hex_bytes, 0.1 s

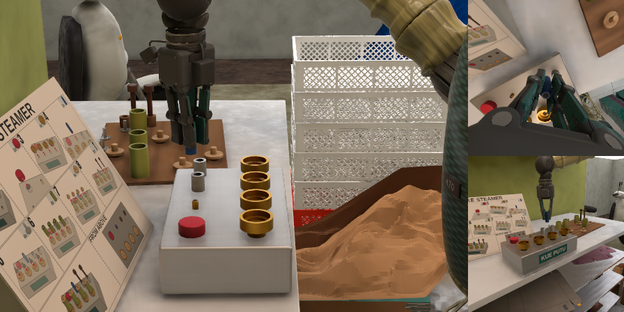R -80 418 1219, 0 100 1, 71 -1 70, 15. Camera 581, -1 35 94, 100 2 0

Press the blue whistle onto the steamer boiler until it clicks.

6F8727801800800800EE9
